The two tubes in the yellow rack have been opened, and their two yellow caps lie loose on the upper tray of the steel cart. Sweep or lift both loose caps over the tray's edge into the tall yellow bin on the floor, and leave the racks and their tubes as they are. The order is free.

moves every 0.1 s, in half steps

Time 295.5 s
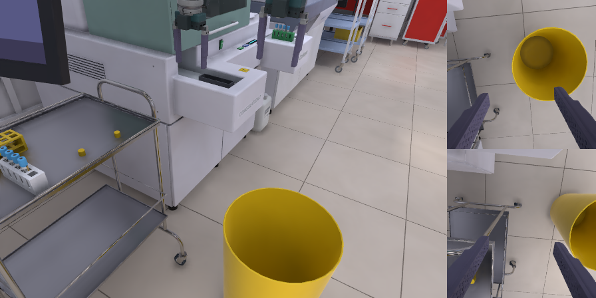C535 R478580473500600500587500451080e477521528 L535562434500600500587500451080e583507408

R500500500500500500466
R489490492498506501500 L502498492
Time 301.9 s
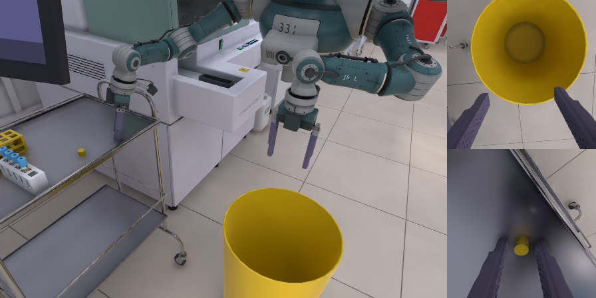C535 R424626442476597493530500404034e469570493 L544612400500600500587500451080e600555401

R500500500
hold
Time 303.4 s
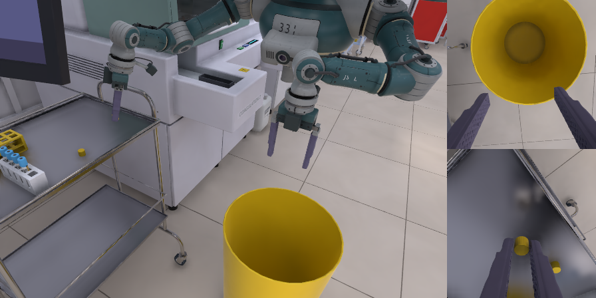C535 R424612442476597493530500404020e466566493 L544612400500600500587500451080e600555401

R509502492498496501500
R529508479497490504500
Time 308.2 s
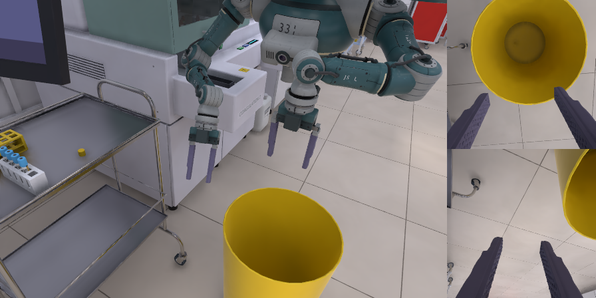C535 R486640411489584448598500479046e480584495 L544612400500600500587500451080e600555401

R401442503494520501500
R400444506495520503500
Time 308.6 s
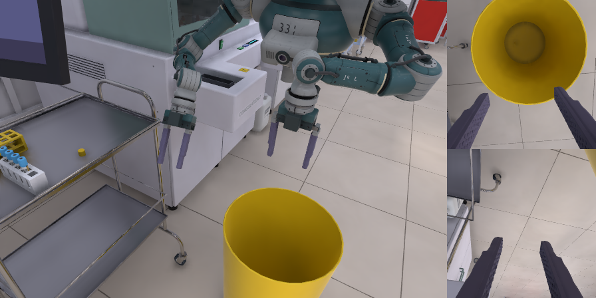C535 R468630412481582446595500467046e473577499 L544612400500600500587500451080e600555401

R397450508495522503500e470464512
R396454511495522503500
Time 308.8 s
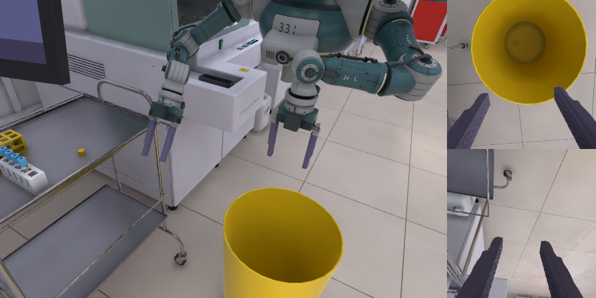C535 R455623413475581447591500459046e470574500 L544612400500600500587500451080e600555401

R393456514495524503500
R392460515495524503500
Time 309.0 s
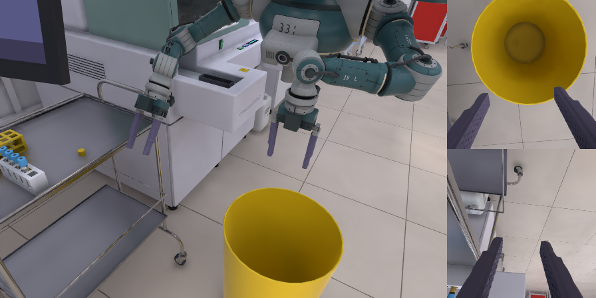C535 R447620414472580447588500453046e468571501 L544612400500600500587500451080e600555401

R392464517495524503500
R392470520495524503500
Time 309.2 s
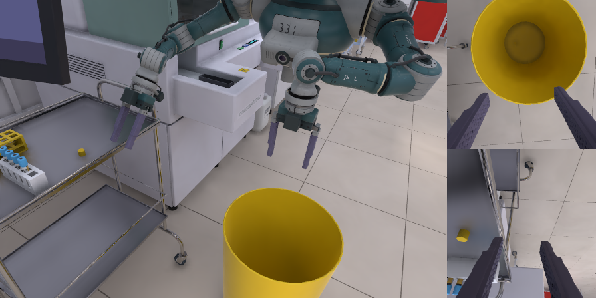C535 R436616415467579448584500446046e466568501 L544612400500600500587500451080e600555401

R391474522494524506500
R403484523496522505500
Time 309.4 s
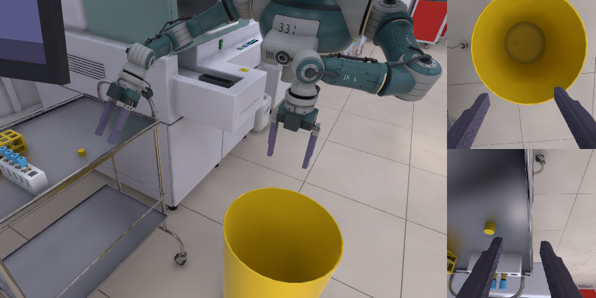C535 R422613418460577450578500438046e465567500 L544612400500600500587500451080e600555401

R417490519497518504500
R435496516497514504500
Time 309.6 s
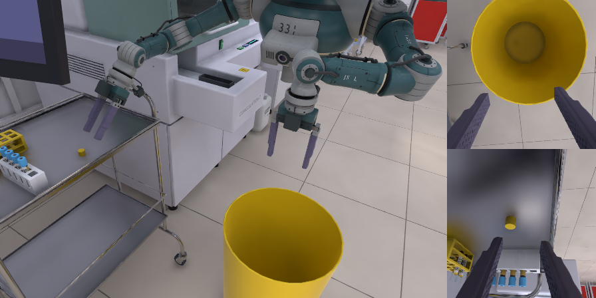C535 R414612420457576452574500433046e465566499 L544612400500600500587500451080e600555401

R454498512497512504500
R476500507
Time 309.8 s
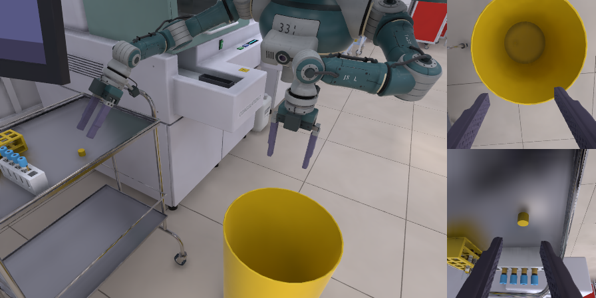C535 R410612421454576453572500430046e465565498 L544612400500600500587500451080e600555401

hold
hold
hold
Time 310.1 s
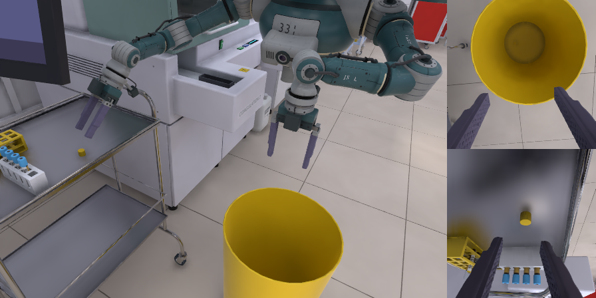C535 R409612421454575453572500430046e465565497 L544612400500600500587500451080e600555401

R494526490
R488550479500500500488
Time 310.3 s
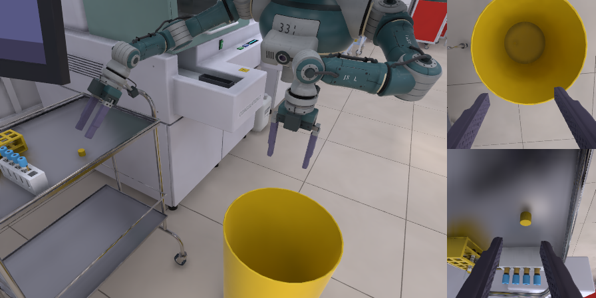C535 R409612421454575453572500430046e465565496 L544612400500600500587500451080e600555401

R485558474
R486550480
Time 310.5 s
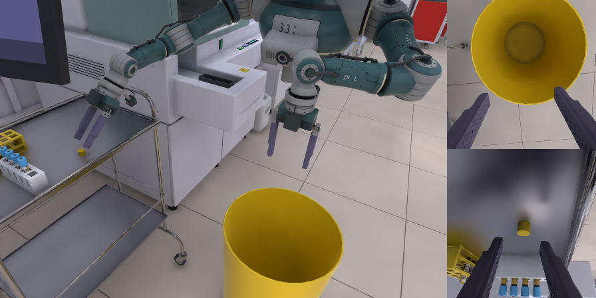C535 R408620418454576453572500430041e467567491 L545612400500600500587500451080e600555401

R488538486
R492528491
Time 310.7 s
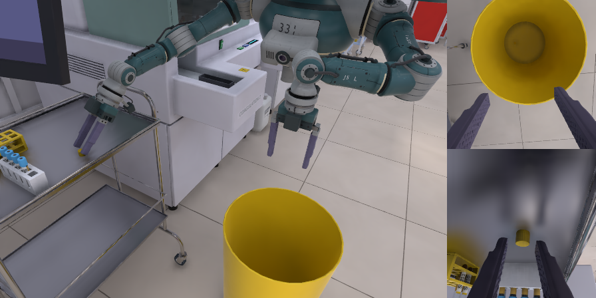C535 R406624417454576453572500430034e469567486 L544612400500600500587500451080e600555401

hold
R499504498
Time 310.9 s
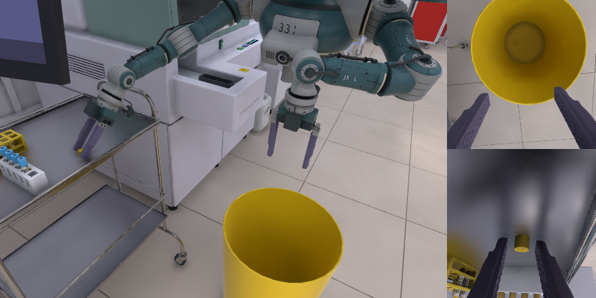C535 R406626416454575453572500430034e470566483 L544612400500600500587500451080e600555401

hold
R500502500502500499466
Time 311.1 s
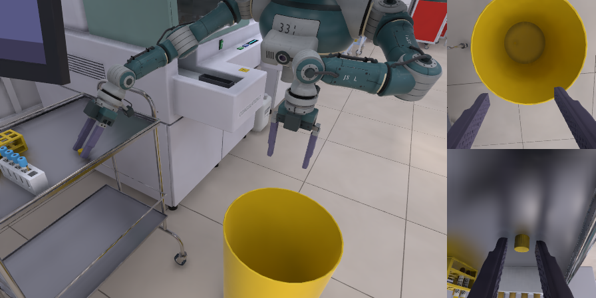C535 R406626416454575453572500430034e470566483 L544612400500600500587500451080e600555401

hold
R500500500500500500500
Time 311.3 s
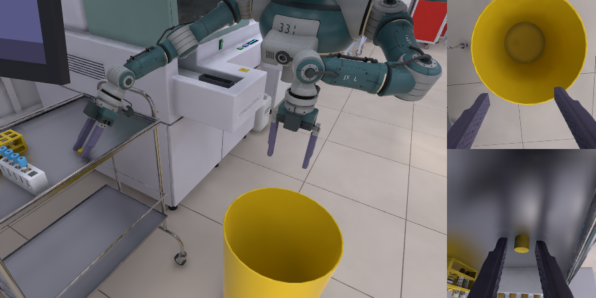C535 R406626416454576453572500430034e470566482 L544612400500600500587500451080e600555401

hold
hold
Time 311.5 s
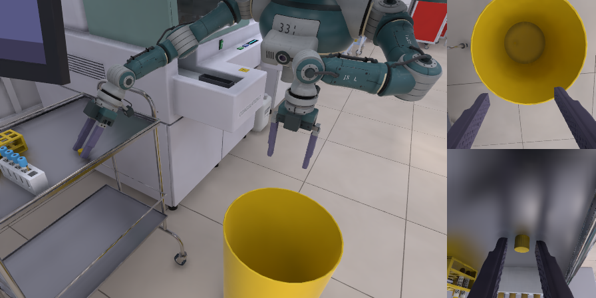C535 R406626416454576453572500430034e470566483 L544612400500600500587500451080e600555401

hold
hold
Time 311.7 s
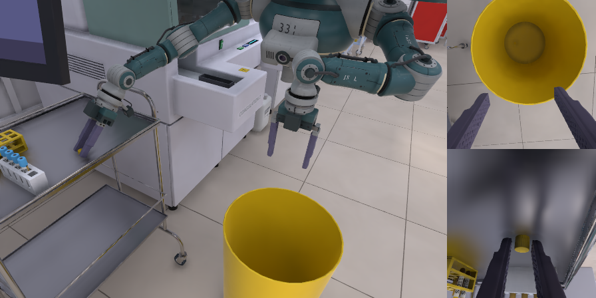C535 R406626416454576453572500430024e470566483 L544612400500600500587500451080e600555401

hold
R500496500
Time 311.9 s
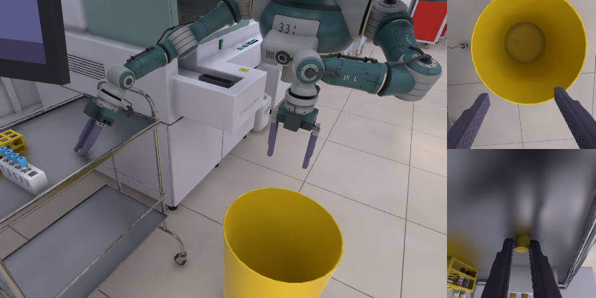C535 R406626416454576453572500430019e470566483 L544612400500600500587500451080e600555401

R504476503
R506452506
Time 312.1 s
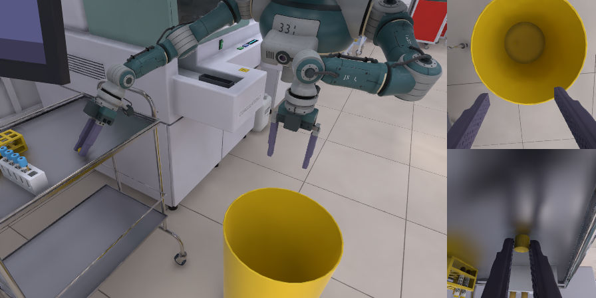C535 R406624416454576453572500430019e470566485 L545612400500600500587500451080e600555401

R507434508
R507432508
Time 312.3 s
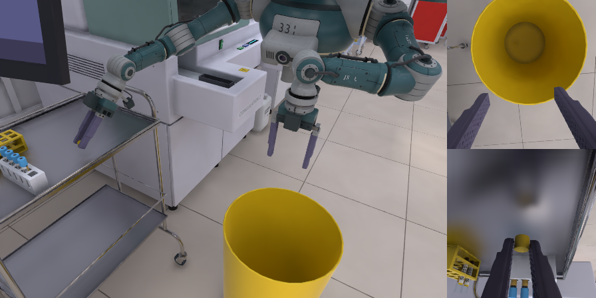C535 R407618417454576453572500430019e467566489 L544612400500600500587500451080e600555401

R505454504
R503480501
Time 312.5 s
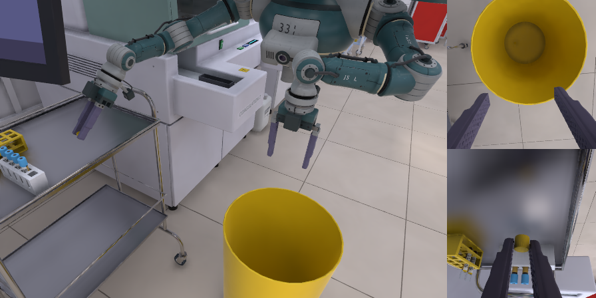C535 R407612418454576453572500430019e466564492 L544612400500600500587500451080e600555401

hold
hold
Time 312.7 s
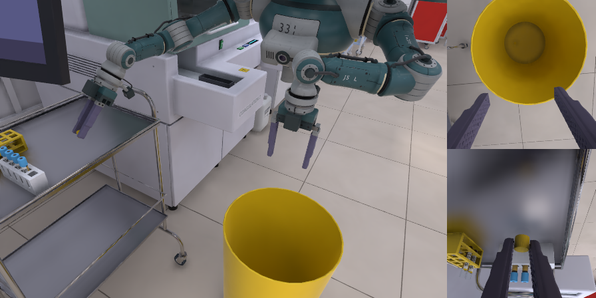C535 R408612417454576453572500430019e466564492 L545612400500600500587500451080e600555401

hold
R527504494502494499500
